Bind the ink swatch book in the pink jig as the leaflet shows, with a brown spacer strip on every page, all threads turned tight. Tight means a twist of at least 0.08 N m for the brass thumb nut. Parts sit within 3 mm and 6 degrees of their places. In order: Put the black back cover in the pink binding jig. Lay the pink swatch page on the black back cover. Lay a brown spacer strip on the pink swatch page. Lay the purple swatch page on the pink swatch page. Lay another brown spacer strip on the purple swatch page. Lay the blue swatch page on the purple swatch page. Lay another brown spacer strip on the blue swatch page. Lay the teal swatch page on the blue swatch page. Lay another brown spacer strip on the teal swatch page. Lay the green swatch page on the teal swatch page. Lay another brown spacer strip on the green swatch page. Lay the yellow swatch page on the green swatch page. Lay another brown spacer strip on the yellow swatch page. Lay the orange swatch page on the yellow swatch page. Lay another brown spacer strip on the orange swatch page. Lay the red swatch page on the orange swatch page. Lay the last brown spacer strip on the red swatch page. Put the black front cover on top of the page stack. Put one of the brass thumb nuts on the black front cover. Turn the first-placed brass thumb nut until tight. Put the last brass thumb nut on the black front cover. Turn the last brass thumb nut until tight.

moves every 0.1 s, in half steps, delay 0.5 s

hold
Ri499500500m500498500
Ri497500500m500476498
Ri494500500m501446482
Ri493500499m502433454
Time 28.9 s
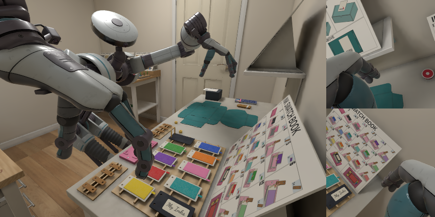C521 R479541303501600499598499479119t521486652i530630654m506630655e359459361 L570532446500600500402500521119t522514652i530370654m506370654e547502565

Rm502452448
Rm502479463
hold
Rm501498492
Ri499499500m500500494
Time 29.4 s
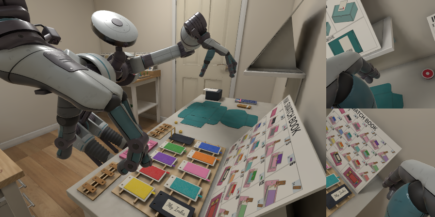C521 R479541303501600499598499479102t521486652i525629653m506589645e359459361 L570532446500600500402500521119t522514652i530370654m506370654e547502565

R500498500t500503501i499496500 L501500514
R500494500t500507501i500493500 L502500536
R500490502t500510501i500493499 L502500564
R500488502t500511501i500493499 L502500584e480510580
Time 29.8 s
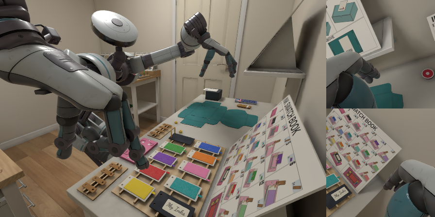C521 R479541303501600499598499479083t521486652i522625654m508554598e359459361 L570532446500600500402500521119t522514652i530370654m506370654e547502565

R500488502t500510500i500493499 L502500598e473512593
R500490500t500510500i500492500 L502498604e467516598
R500490500t500511500i500490496 L504498606e461516598
R500492500t500509498i501490490 L504500606e457522599
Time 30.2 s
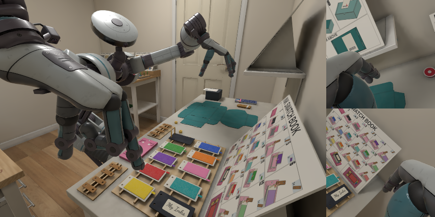C521 R479540303501600499598499479074t522491653i521617656m508555593e359459362 L570532450500600500402500521119t522514652i530370654m506370654e547503568

R500490500t500510493i500495494 L504500606e453522595
R500490500t501509488i501497492 L502500606e449524593
R500490500t501508499i501494498m500500499 L502498606e444520588
R500492500t499495506i500499498m500499500 L504500604e442520582
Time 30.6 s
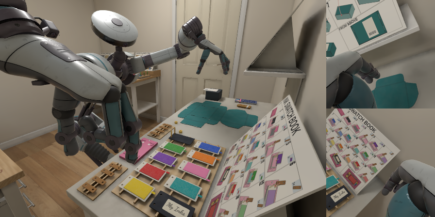C521 R479538303501600499598499479056t522505653i522607655m508555593e359458362 L571532471501600499402501521119t522514652i530370654m506370654e541506587

R500490500t499496504i500500499 L503500596e441518576
R500492500t501501492m500500501 L502502586
R500490500t501510494i501495500m500500499 L503500574
R500492500t501516495i502488499m500500496 L502500560
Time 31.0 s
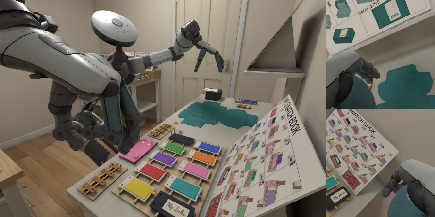C521 R479536303501600499598499479038t522518645i522598645m508555593e359458363 L571532493501600499402501521119t522514652i530370654m506370654e532510607

Rt500500498i500501500m500501500 L502498540
R500498498t500495497m500500501
Ri499508500
Rm500500501
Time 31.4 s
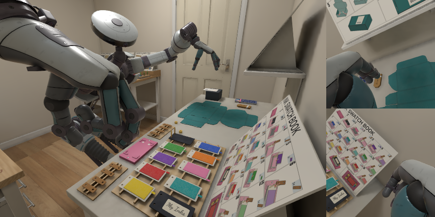C521 R479534303501600499598499479037t523518646i523596643m508554593e359457363 L572532513501600500402501521119t522514652i530370654m506370654e519515624

Rt500499499 L500500500
R500496502e502492504 L500496502
R500488502e511470513 L498488500e506506495
R498476500e518448518 L498476500e513508491
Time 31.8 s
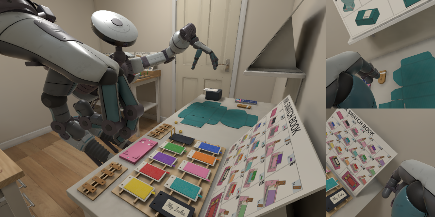C521 R479533303501600499598499479034t523521642i523595643m508554592e359457363 L572532520500600500402500521119t522514652i530370654m506370654e514517630

R498464500e518436518 L500466500e513502489
R500456500500500498500e518432518 L500456500e511490489
R500448500e518430520 L498448500500500500500e513486485
R498450498e516436517 L500448500e511484487
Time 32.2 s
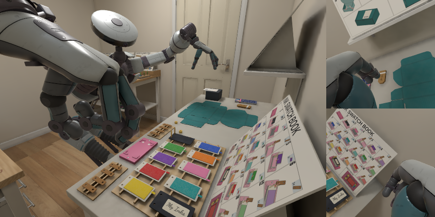C521 R479532303501600499598499479036t523519641i523597643m508555593e359457364 L572531520500600500402500521119t522514652i530370654m506370654e514517630

R500452500e513442513 L500452500e509480487
R500458500e509448509 L500460498e505476489
R500458500e509450507 L500460498e505474491
R500462498e509450505 L500460500e503474494
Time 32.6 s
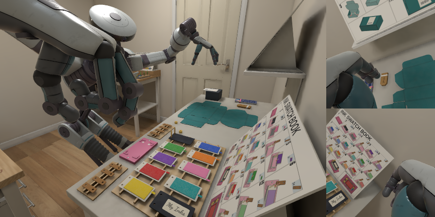C521 R479524303501600499598499479036t523519641i523597643m508555593e363444368 L572523520500600500402501521119t522514652i530370654m506370654e516517627

R500458500e509448507 L500458500e503474492
R500456500e509448507 L500456500e503472492
R500458500e507450507 L500458500e503470492
R500458500e507450507 L500458500e501472492
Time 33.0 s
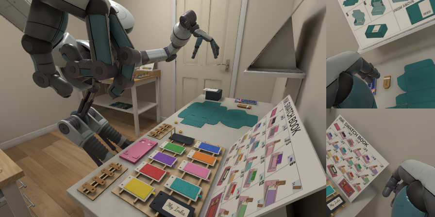C521 R479514303501600499598498479036t523519641i523597643m508555593e365432371 L572513520500600499402501521119t522514652i530370654m506370654e518513625

R500460500e507450505 L500458500e501470494
R500456500e507448507 L500456500e501470492
R500456500e507448507 L500454500500500498500e501470492
R500458500e507448507 L500458498e499470492
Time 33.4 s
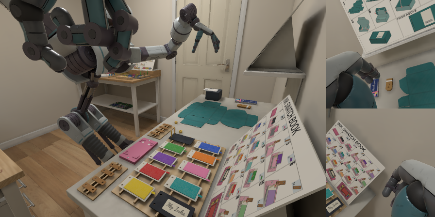C521 R479505303502600499598498479036t523519641i523597643m508555593e367421372 L572504520501600499402501521119t522514652i530370654m506370654e519507623

R500460500e507448505 L500460500e499470492
R500458500e507448505 L500458500e499470492
R500458500e504448504 L500462500e499472490
R500462500e506450499 L500464500e497474490
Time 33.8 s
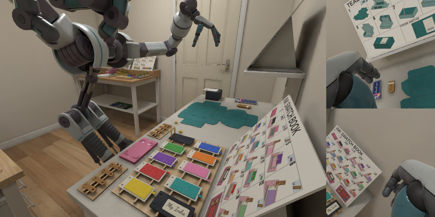C521 R479496303502600499598498479036t523519641i523597643m508555593e369410373 L572495520501600499402501521119t522514652i530370654m506370654e519501621

R502470500e506452495 L500472500500500502500e495476492
R502482500e507462493 L502484498e495486492
R502496500500500502500e508478495 L504498498e501504490
R502504500 Le505512489
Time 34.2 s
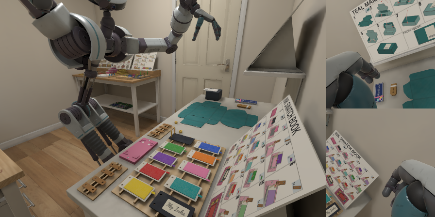C521 R479487303501600499598498479036t523519641i523597643m508555593e371399374 L572486520501600499402501521119t522514652i530370654m506370654e519494620

L502502500
hold
hold
hold
